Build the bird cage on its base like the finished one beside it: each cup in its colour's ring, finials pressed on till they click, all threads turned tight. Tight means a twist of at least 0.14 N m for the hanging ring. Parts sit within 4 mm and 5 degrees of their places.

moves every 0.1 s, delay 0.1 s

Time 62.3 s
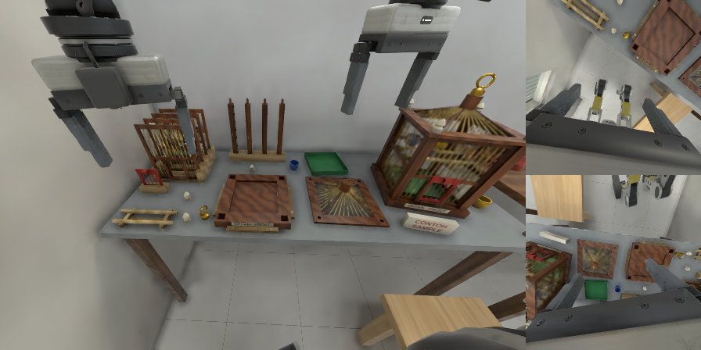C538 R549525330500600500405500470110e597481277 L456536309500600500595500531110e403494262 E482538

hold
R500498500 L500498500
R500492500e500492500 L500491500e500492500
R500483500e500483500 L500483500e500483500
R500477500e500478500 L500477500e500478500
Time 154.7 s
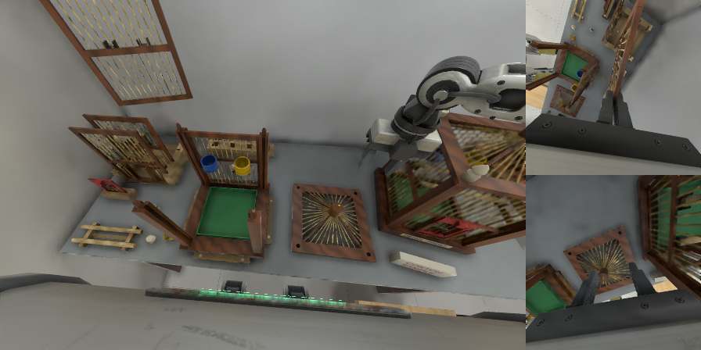C555 R570589318500600500596500473054e620521268 L440511357500600500476500597005e417486295 E504555

L549478465499467500500e514474483
L549481463499467499500e514477484
L550484463500467499500
L551487462500467500500
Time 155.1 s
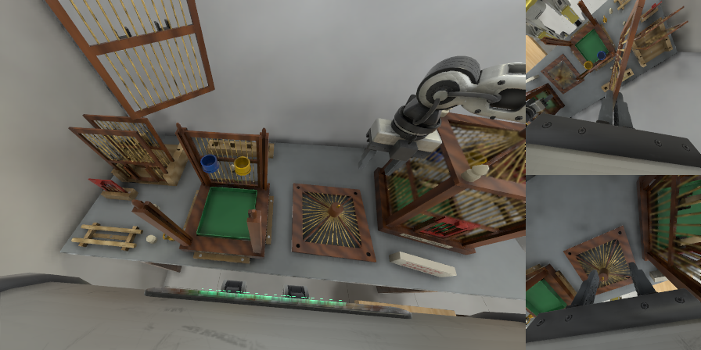C555 R570589318500600500596500473054e620521268 L461502342500600500434500575005e423474288 E504555

L551490460500468500500
L550495460500470500500
L549501460500472500500
L543509466500477500500
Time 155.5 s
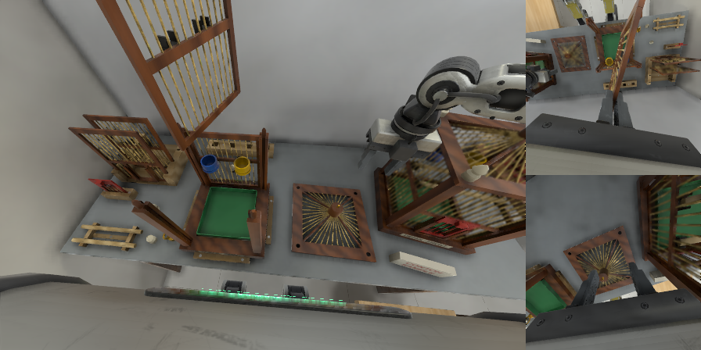C555 R570589318500600500596500473054e620521268 L483497325500600500407500537005e431466281 E504555

L533518473500483499500
L519524484499489499500
L507524493499494499500
L502519499
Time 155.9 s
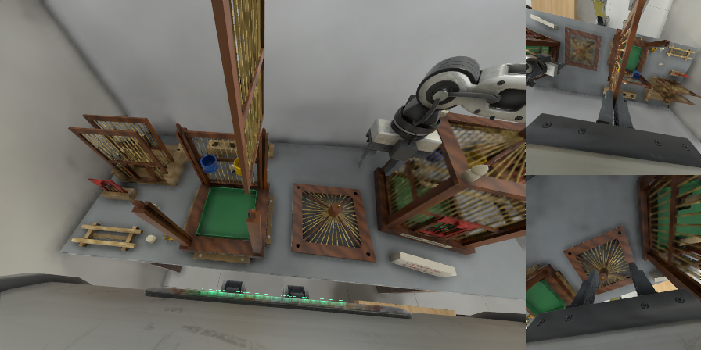C555 R570589318500600500596500473054e620521268 L498506312500600500400500510005e436463277 E504555

L500512501
L500506501
L500503500
L500501500
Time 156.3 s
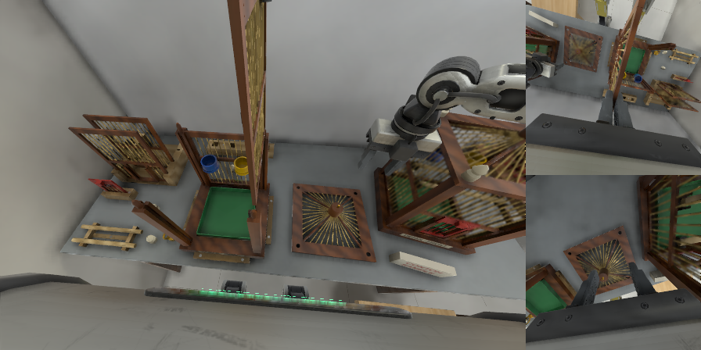C555 R570589318500600500596500473054e620521268 L499510312500600500400500509005e435464278 E504555

hold
hold
L500500500
L500503500
L500505500500500501500
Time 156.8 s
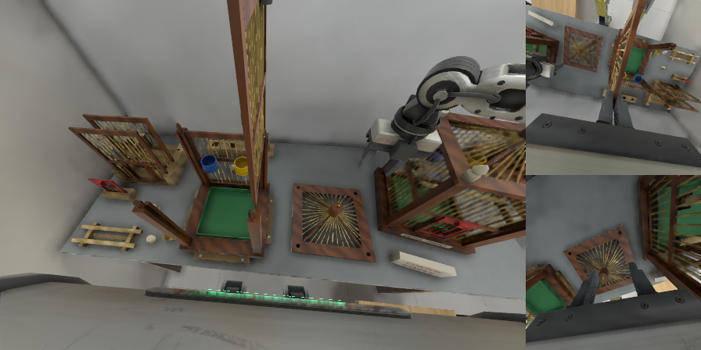C555 R570589318500600500596500473054e620521268 L499511312500600500400500509005e435464278 E504555

L500506500
L500506500
L500505500
L500505500
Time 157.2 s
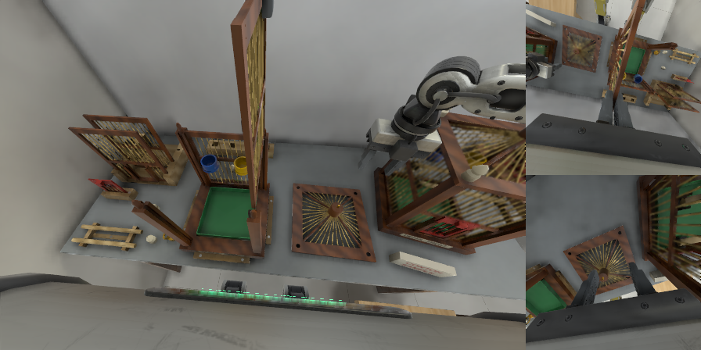C555 R570589318500600500596500473054e620521268 L499513312500600500400500509005e435464279 E504555

L500505500
L500506500
L500506500
L499505500
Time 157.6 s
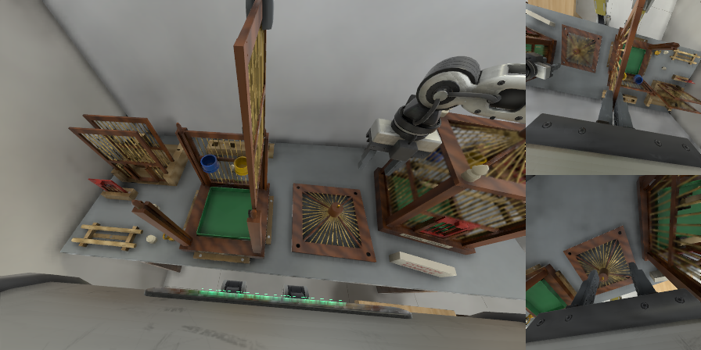C555 R570589318500600500596500473054e620521268 L499516312500600500400500509005e435465279 E504555

L499505500
L500506500
L500506500e501499498
L500505500
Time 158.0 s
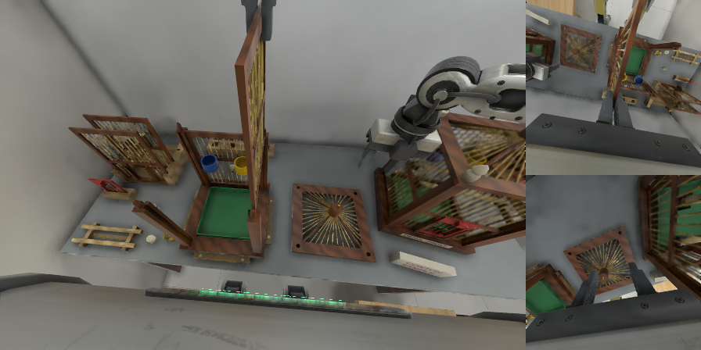C555 R570589318500600500596500473054e620521268 L498518312500600500400500509005e434465280 E504555

L500503500
hold
hold
hold
L501514499
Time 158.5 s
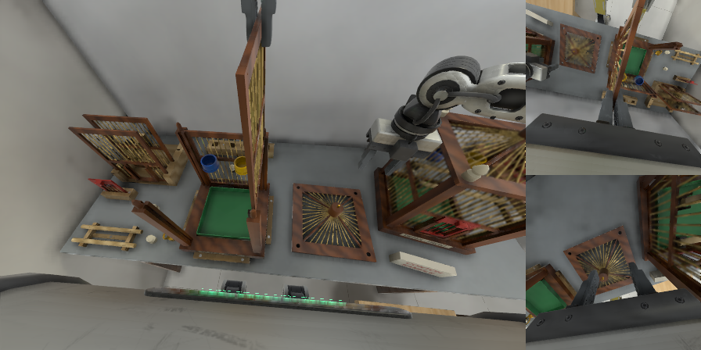C555 R570589318500600500596500473054e620521268 L498520312500600500400500509005e434465279 E504555

L501530499
L500538500
L500540500
L501540499
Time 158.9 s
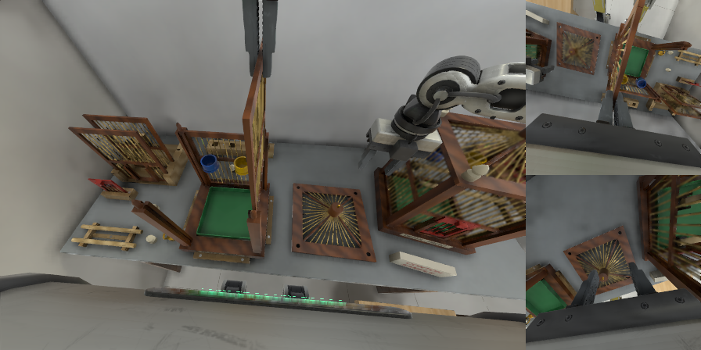C555 R570589318500600500596500473054e620521268 L499530312500600500400500509005e434467282 E504555

L500541499
L500541500e505507510
L500541500e508507510
L500540500e509509511
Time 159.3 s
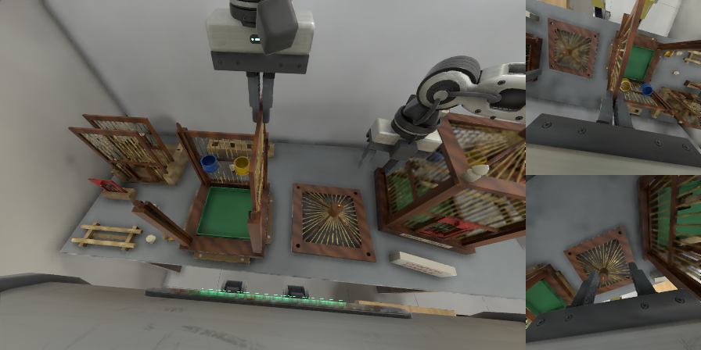C555 R570589318500600500596500473054e620521268 L499548312500600500400500509005e435470287 E504555

L500540500e509510512
L500539500e511511512
L500535500e511510512
L500526500e508508509
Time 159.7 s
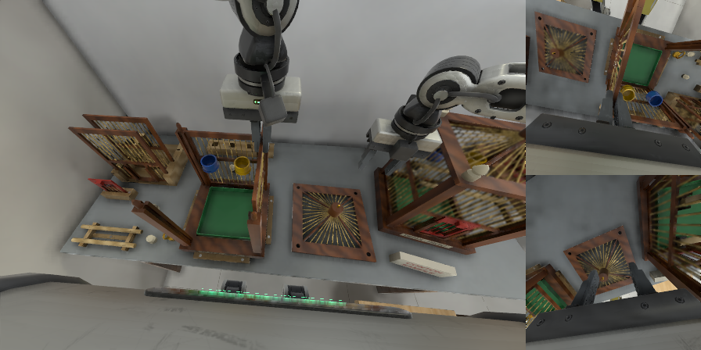C555 R570589318500600500596500473054e620521268 L499568312500600500400500509005e441476293 E504555

L500517500e505505505
L500512500
L500509500
L500505500
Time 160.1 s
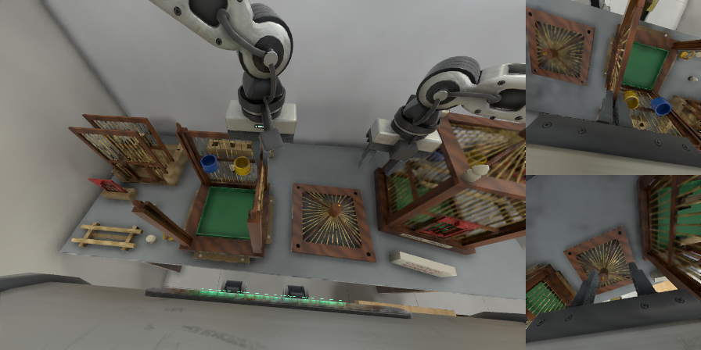C555 R570589318500600500596500473054e620521268 L499575312500600500400500509005e443477295 E504555

hold
hold
L500501500500500500521
hold
hold
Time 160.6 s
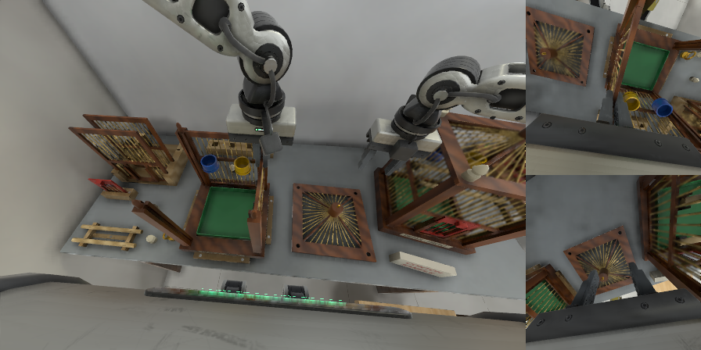C555 R570589318500600500596500473054e620521268 L499576312500600500400500509007e444478295 E504555

hold
L500490500
L500474500
L494465503500503499500
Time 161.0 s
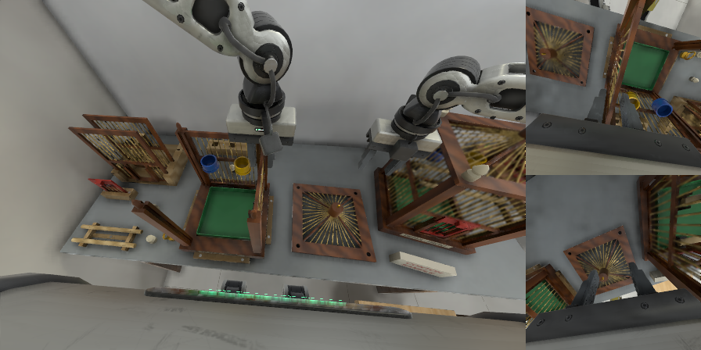C555 R570589318500600500596500473054e620521267 L499575312499600500400499509026e443477295 E504555

L483466507500507500500
L467472513500513500500
L453479520500518500500
L443486523500522500500e444517494
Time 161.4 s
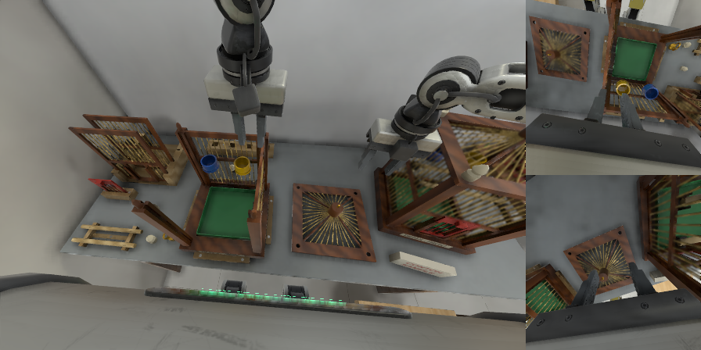C555 R570589318500600500596500473054e620521268 L491561315500600500402500520026e431475291 E504555

L439492525500525501500e444525494
L439496525500527501500e446532494
L439499525500528501500e452534492
L438501526500529501500e461529488
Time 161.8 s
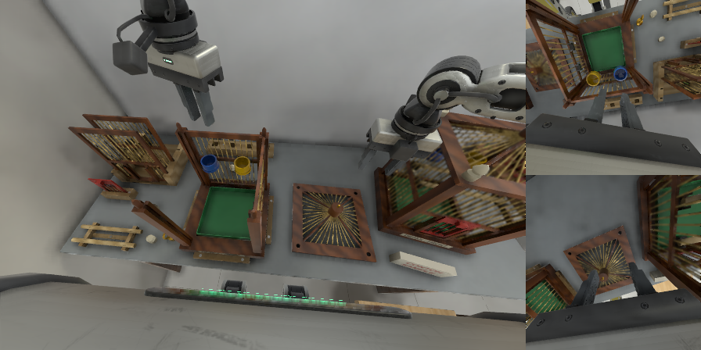C555 R570589318500600500596500473054e620521267 L466556325500600500415500553026e406485288 E504555

L439503526500530501500e469524487
L440504525500530500500e473527489
L439506525500530500500e477528491
L439509526500529501500e484522493
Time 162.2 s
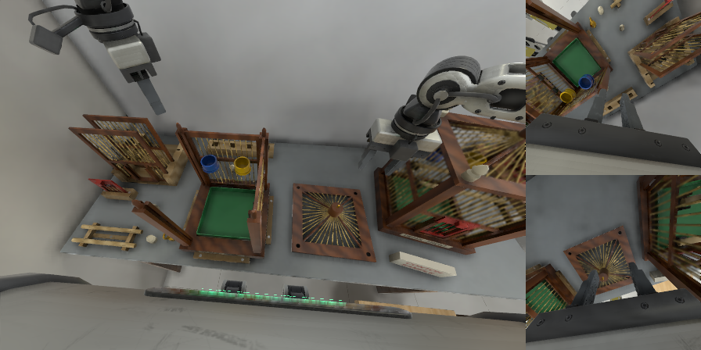C555 R570589318500600500596500473054e620521268 L439557336501600500446500584026e391497283 E504555

L440511526501528501500e490516496
L442514525501526501500e494513499
L443518524500524501500
L450523521500520501500
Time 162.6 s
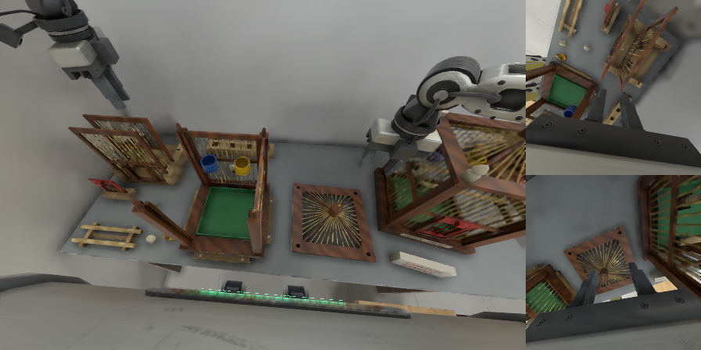C555 R570589318500600500596500473054e620521268 L413562347501600500485500599026e386506280 E504555

L464530516501516500500
L479534510501510500500
L492534505
L499526502
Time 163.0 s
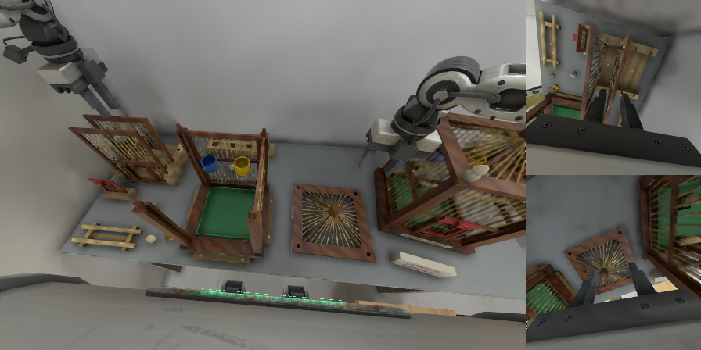C555 R570589318500600500596500473054e620521268 L396574354501600500508500600026e386512283 E504555

L501515501
L501506500
hold
L500500500
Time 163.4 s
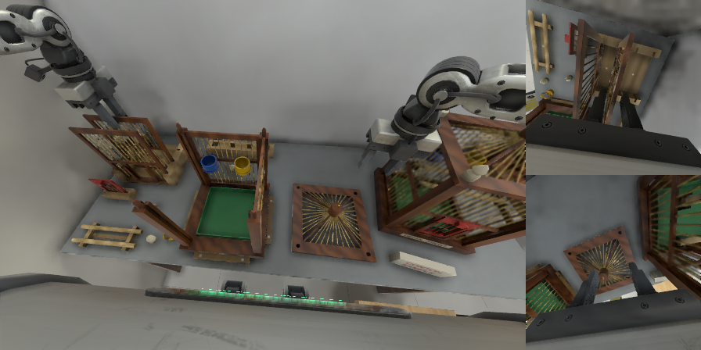C555 R570589318500600500596500473054e620521268 L396582354500600500509500600026e386515284 E504555

hold
hold
L501500500500501500474
hold
L500500500500500500500
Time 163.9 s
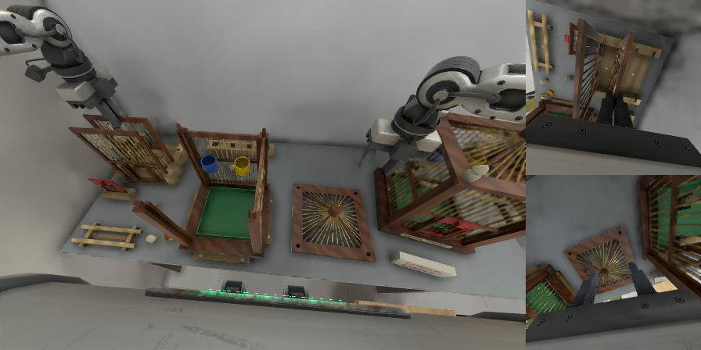C555 R570589318500600500596500473054e620521268 L396582354500600500509500600005e386515284 E504555

hold
L500492500
L500479500
L500469500e502486499
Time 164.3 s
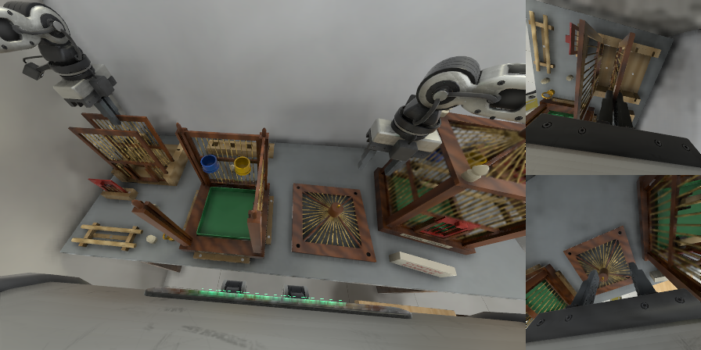C555 R570589318500600500596500473054e620521267 L396578354500600500509500600005e386514283 E504555

L500464500
L501463500
L504463500
L511459500
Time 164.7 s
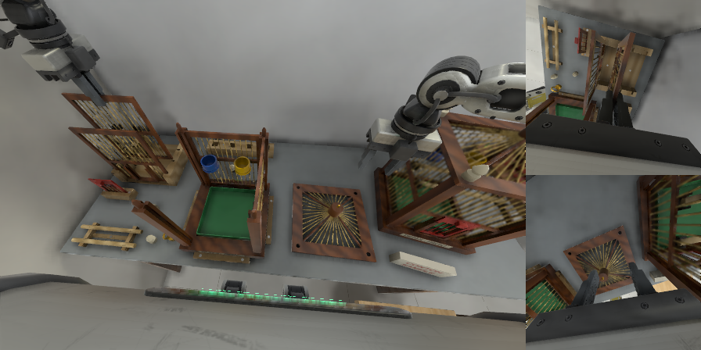C555 R570589318500600500596500473054e620521268 L396564354500600500509500600005e386509283 E504555

L521452499
L528446498
L530445497
L530445496500503500500e518475505
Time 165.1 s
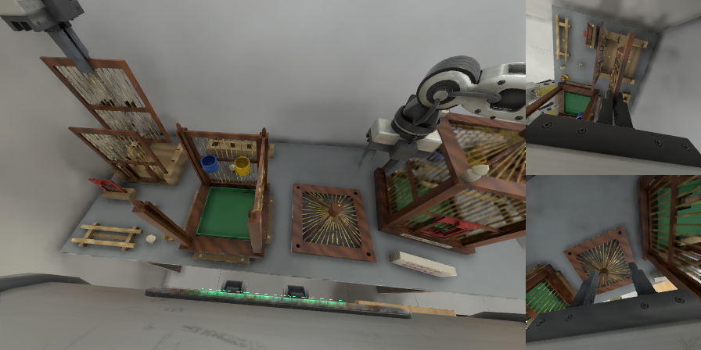C555 R570589318500600500596500473054e620521268 L406542354500600500509500600005e390501284 E504555

L530446495500509500500e521473505
L530448490500517500500
L530452483500526500500
L529458477500532500500e510480493
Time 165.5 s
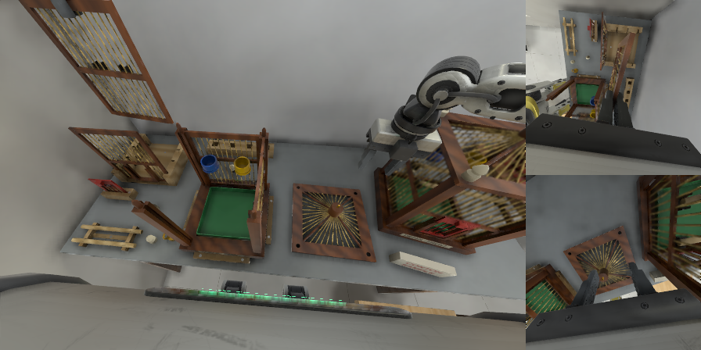C555 R570589318500600500596500473054e620521268 L420517349500600500533500594005e399489285 E504555

L528465473500535500500e508478488
L526471470499535500500e505479484
L525475467499534500500e501484484
L524479465500534500500e498489485
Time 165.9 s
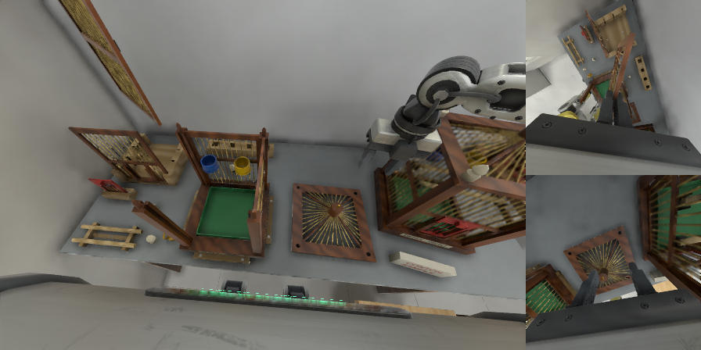C555 R570589318500600500596500473054e620521268 L431505338500600500572500569005e402482280 E504555

L524482463500535500500e498489483
L524487459499534500500e496490482
L525493455499533500500e493495483
L522504459500530499500e490502488
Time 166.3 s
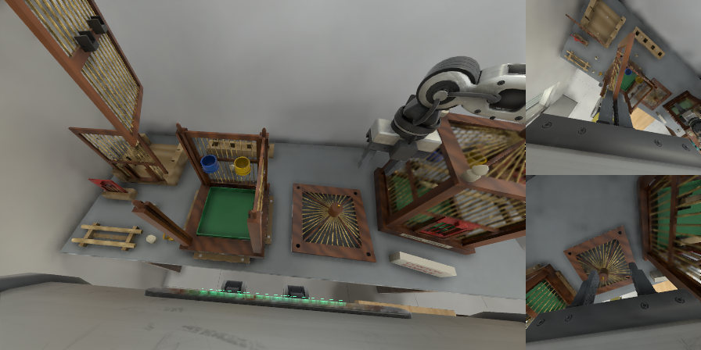C555 R570589318500600500596500473054e620521268 L441498321499600500597501524005e400477273 E504555

L517516468500525499500e487507493
L511524480499517500500e488509497
L505526491499508500500
L502521498
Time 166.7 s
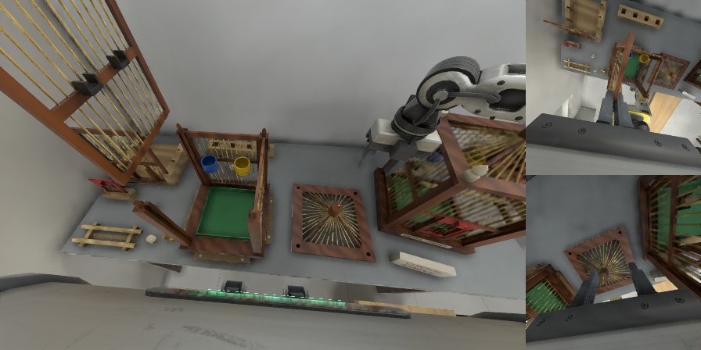C555 R570589318500600500596500473054e620521268 L448505308499600500600501491005e396479269 E504555

L500513500500500499500
L500507500
L500503501
L500501501
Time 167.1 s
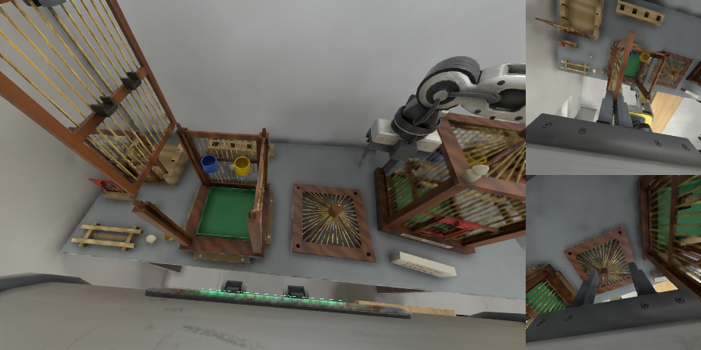C555 R570589318500600500596500473054e620521268 L448510308500600500600500491005e393482269 E504555

hold
hold
L500501500
L500504500
L500505500
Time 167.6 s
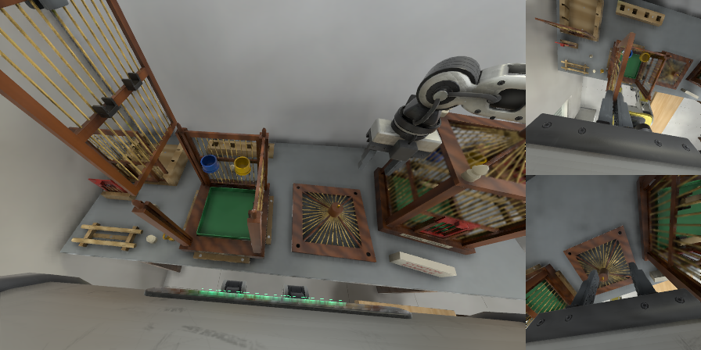C555 R570589318500600500596500473054e620521268 L448511308500600500600500491005e393482270 E504555

L500506500
L500506500
L500505500
L500505500
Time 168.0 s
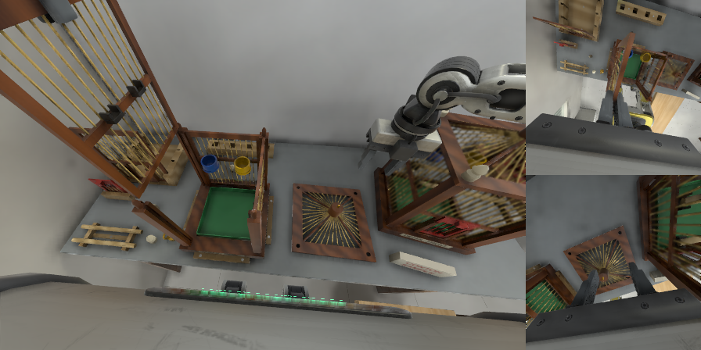C555 R570589318500600500596500473054e620521268 L448514308500600500600500491005e392483270 E504555

L500506500
L500506500
L500505500
L500505500
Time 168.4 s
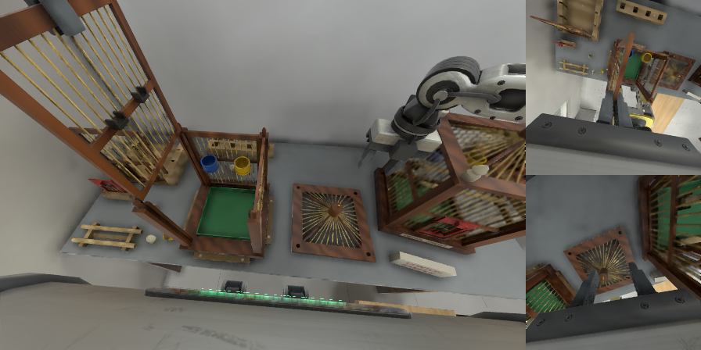C555 R570589318500600500596500473054e620521268 L448516308500600500600500491005e391484270 E504555

L500506500
L500506500
L500505500e500499498
L500505500
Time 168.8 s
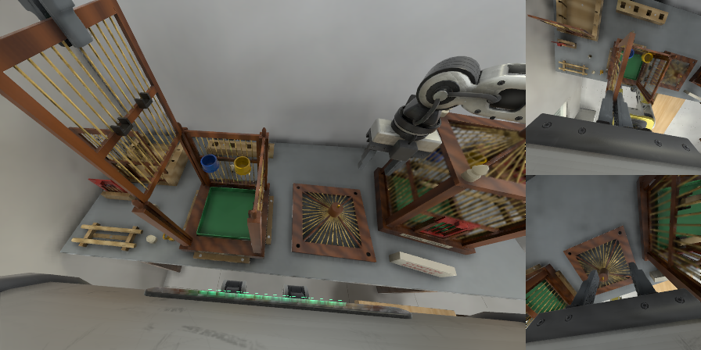C555 R570589318500600500596500473054e620521268 L448519308500600500600500491005e391485270 E504555

L501503499500500501500
L500501500
hold
hold
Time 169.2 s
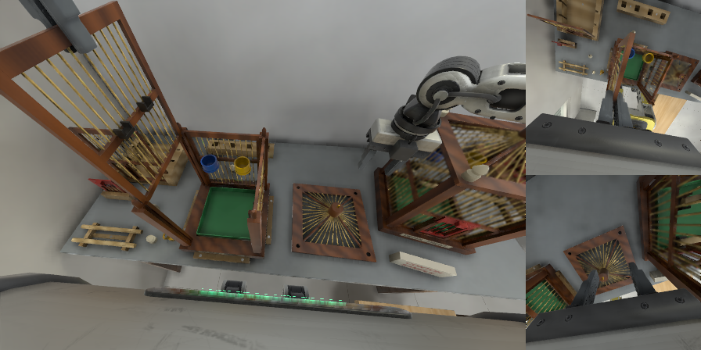C555 R570589318500600500596500473054e620521268 L448520308499600500600501491005e391485270 E504555

L500514500
L500529500500500499500
L499538500
L499540500e492514502
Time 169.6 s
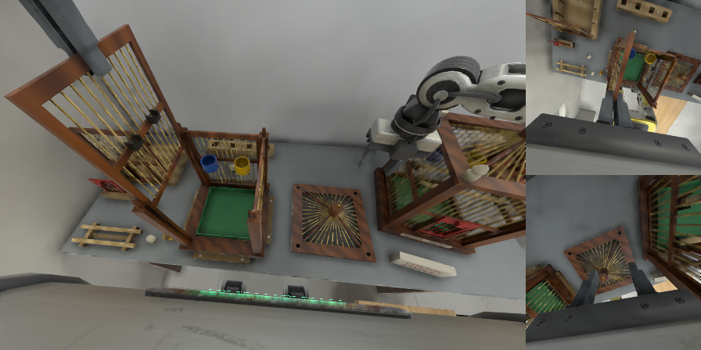C555 R570589318500600500596500473054e620521267 L448530308500600500600500491005e388489271 E504555

L500541500e494512502
L501540500e495512504
L500540500e495513505
L499541500e496513505
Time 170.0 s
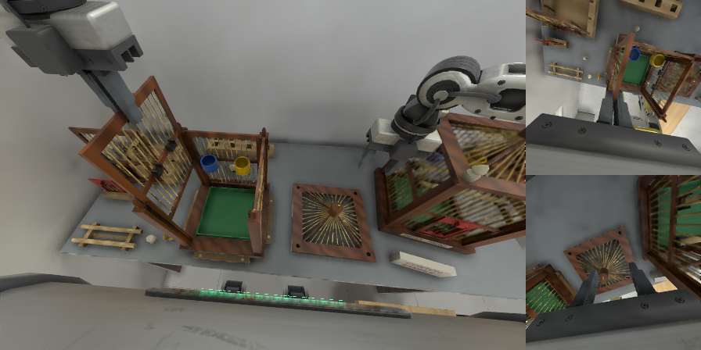C555 R570589318500600500596500473054e620521268 L448546308500600500600500491005e386494272 E504555

L500541500
L500540500
L500538500
L500535500
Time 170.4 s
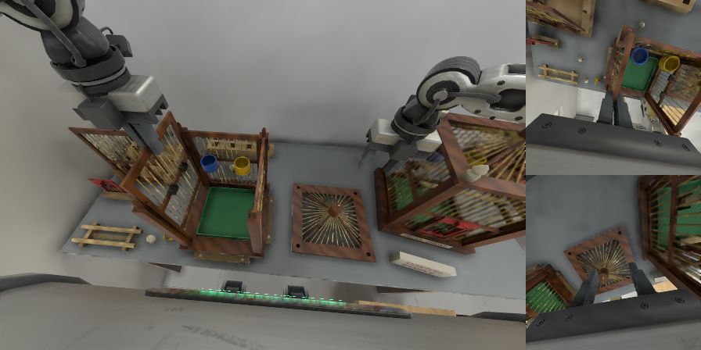C555 R570589318500600500596500473054e620521268 L448564308500600500600500491005e384500275 E504555

L500526500
L500517499e498511504
L500511500
L500509500
